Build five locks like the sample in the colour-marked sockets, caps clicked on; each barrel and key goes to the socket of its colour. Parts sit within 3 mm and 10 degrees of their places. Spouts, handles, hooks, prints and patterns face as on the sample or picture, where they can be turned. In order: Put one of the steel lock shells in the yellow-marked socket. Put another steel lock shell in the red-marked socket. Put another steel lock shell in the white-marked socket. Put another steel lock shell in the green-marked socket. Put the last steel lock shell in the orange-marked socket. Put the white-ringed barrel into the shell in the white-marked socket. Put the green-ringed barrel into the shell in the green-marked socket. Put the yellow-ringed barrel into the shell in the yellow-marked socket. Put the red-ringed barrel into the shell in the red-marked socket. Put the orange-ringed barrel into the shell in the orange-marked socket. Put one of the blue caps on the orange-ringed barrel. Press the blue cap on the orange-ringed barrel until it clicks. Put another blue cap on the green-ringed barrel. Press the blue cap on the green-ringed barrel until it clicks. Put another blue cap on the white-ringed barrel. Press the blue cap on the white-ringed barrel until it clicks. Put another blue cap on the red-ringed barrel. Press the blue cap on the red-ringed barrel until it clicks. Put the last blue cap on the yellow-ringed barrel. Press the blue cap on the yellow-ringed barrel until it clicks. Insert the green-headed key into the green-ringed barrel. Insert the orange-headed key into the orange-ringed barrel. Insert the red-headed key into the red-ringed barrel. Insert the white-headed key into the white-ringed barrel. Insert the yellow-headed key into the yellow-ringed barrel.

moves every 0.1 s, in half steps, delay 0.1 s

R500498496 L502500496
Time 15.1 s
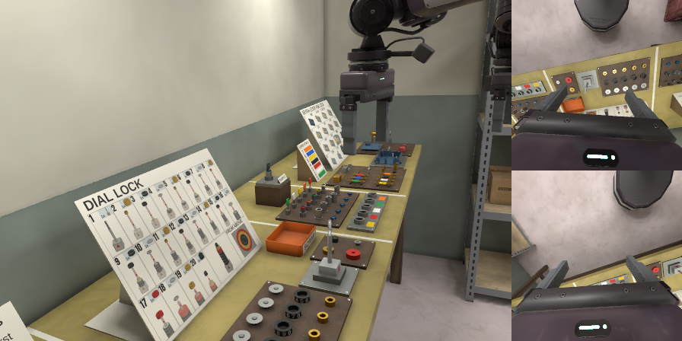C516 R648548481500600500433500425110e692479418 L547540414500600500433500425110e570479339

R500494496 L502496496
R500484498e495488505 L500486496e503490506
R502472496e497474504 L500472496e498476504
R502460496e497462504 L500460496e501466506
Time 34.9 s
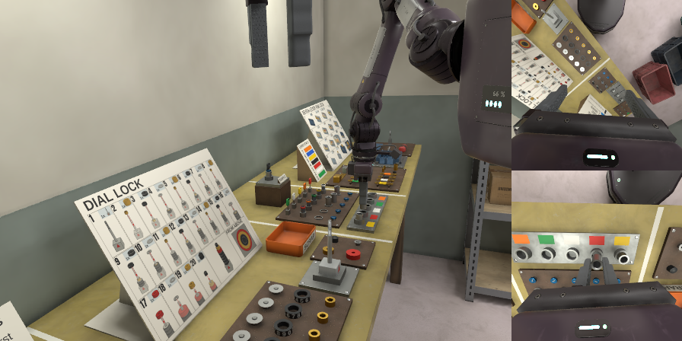C516 R575608519500600500467500406020e596466514 L506503361500600500531500405110e583442344

R502520498
R502518500
R504514500
R502510498500500502516
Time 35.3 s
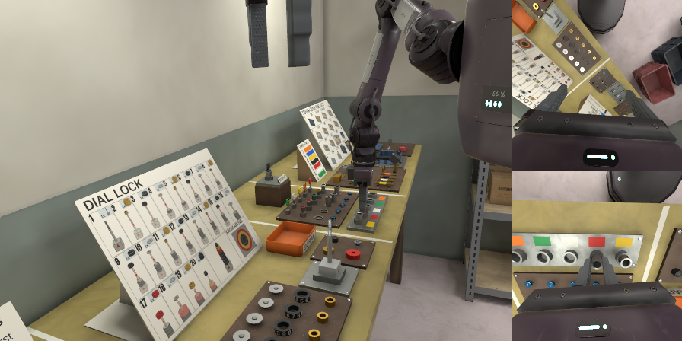C516 R575612519500600500467500406020e594469516 L506503361500600500531500405110e583442344

R502504498
R502500500500500500500
hold
hold
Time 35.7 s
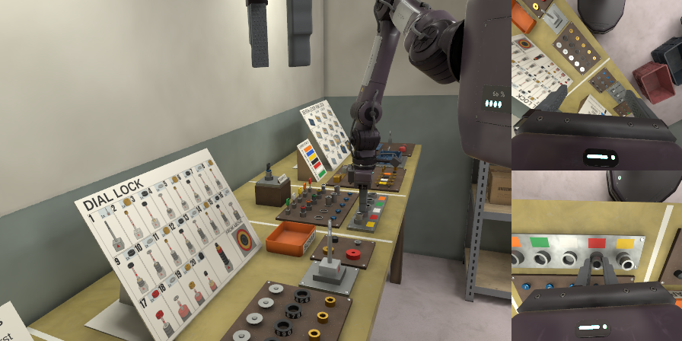C516 R575613519500600500467500406027e594470516 L506503361500600500531500405110e583442344

R502498498
hold
hold
R502480500500498500500
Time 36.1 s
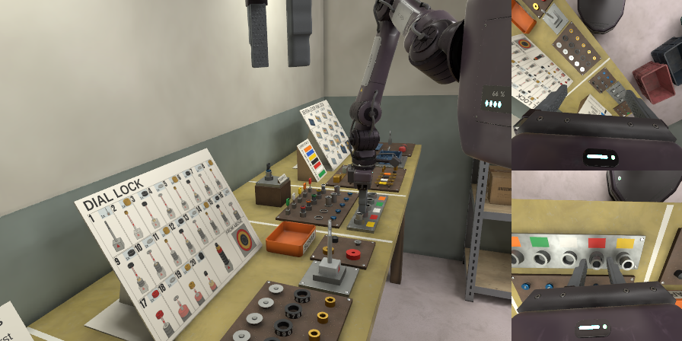C516 R575613519500600500467500406036e594470516 L506503361500600500531500405110e583442344

R497464506500494500500
R478464531502484500500
R458474555500474500500
R442484573500468500500
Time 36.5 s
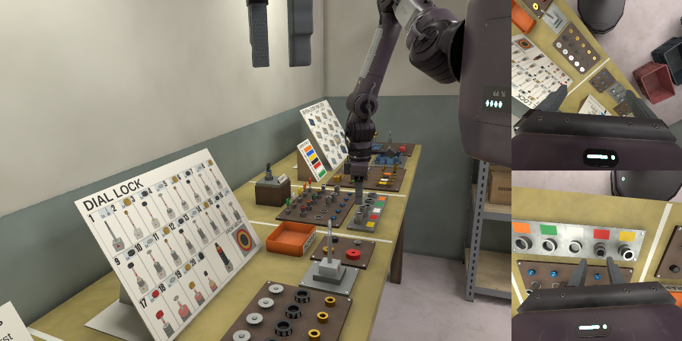C516 R569606525500600500478500402036e594466514 L507503361500600500531500405110e583442344

R437494580500464500500
R442500573500468500500
R451504562500472500500
R469508542500480502500
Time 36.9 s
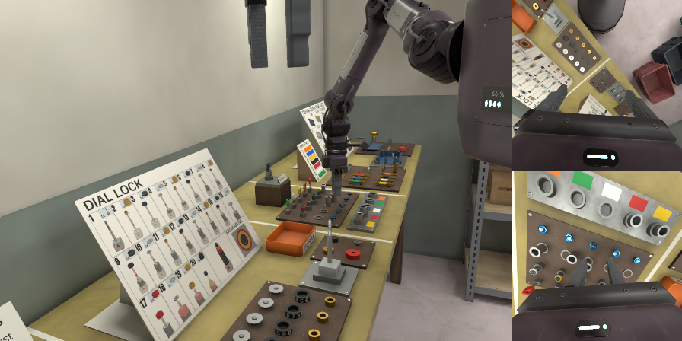C516 R556607542500600499503499400036e587471516 L506503361500600500531500405110e583442344

R485510522502490502500
R495506507502496500500
hold
R502498500
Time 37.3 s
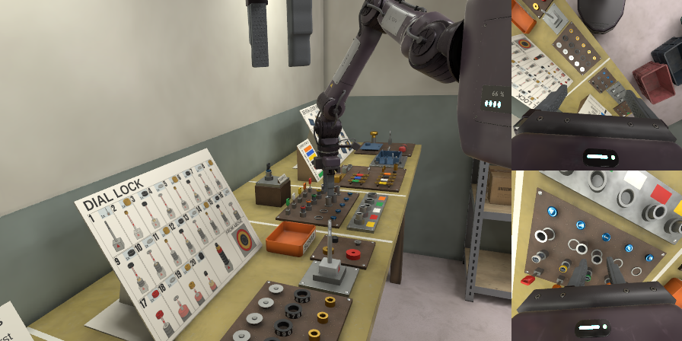C516 R553608545500600500508500400036e585474517 L506503361500600500531500405110e583442343

hold
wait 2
R502512498
R502526498
R502526498
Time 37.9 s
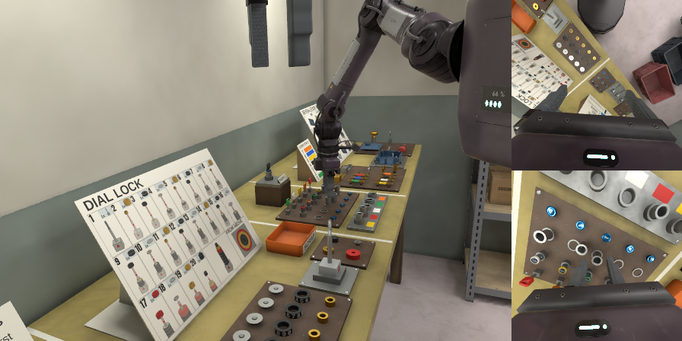C516 R553611545500600500508500400036e584476518 L506503361500600500531500405110e583442344

R504516498
R504506498
hold
hold
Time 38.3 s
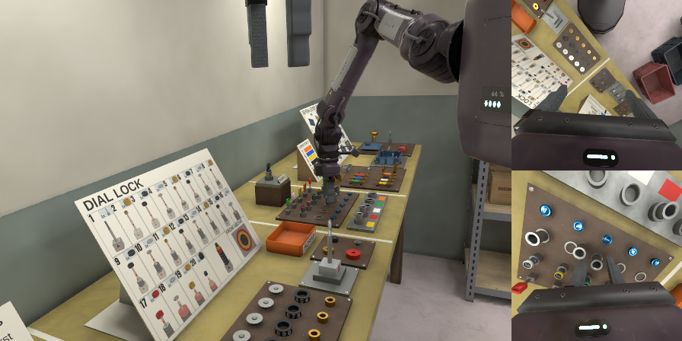C516 R553614544500600500508500400036e583478518 L506503361500600500531500405110e583442343

R502498500500500502464
hold
hold
hold
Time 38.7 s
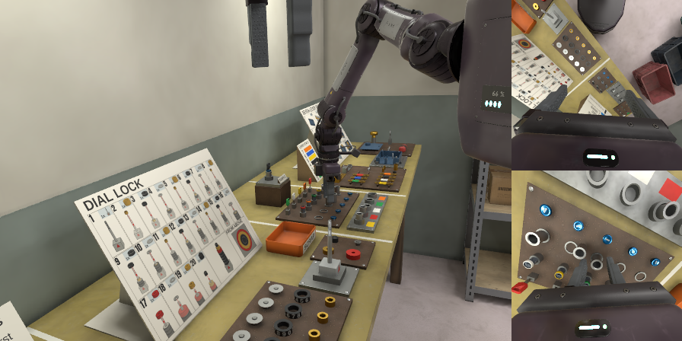C516 R553614545500600500508500400036e583478518 L506503361500600500531500405110e583442344

hold
hold
hold
hold
R504486498
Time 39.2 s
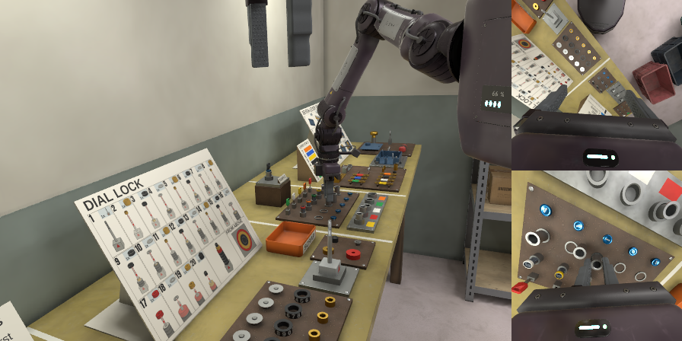C516 R553614545500600500508500400021e583478518 L506503361500600500531500405110e583442344

R502466498500502500500
R515458492500508500500
R542462479500514500500
R566474466500520500500
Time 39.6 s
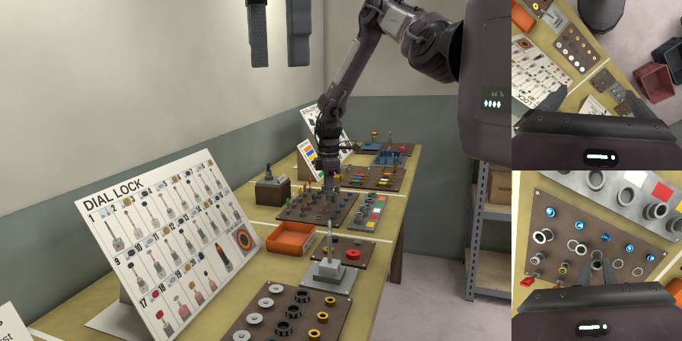C516 R555607543500600500504500400021e588471516 L506503361500600500531500405110e583442343

R586486457500526500500e543472489
R589496455500526500500
R582504460498524500500
R563510468498520500500
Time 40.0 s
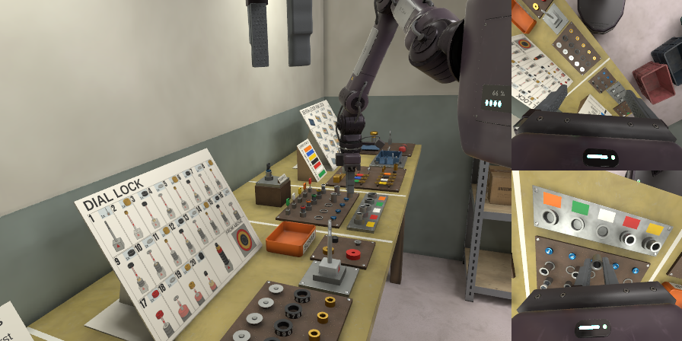C516 R573605535500600500485500401021e596465513 L507503361500600500531500405110e583442343

R538512479500512500500
R521510491
R510504497500502500500
hold
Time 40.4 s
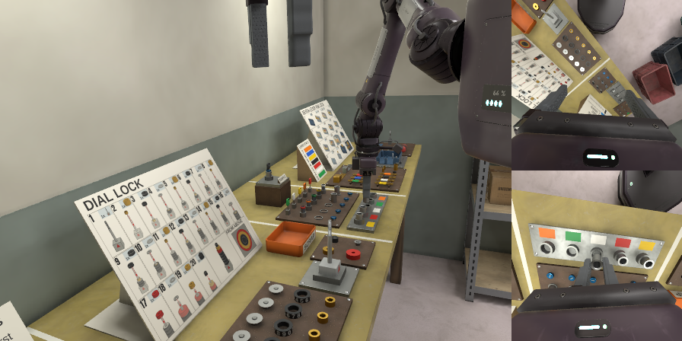C516 R581608531500600500477500403021e598465514 L506503361500600500531500405110e583442344

hold
R504506498
R502516498
R502520500
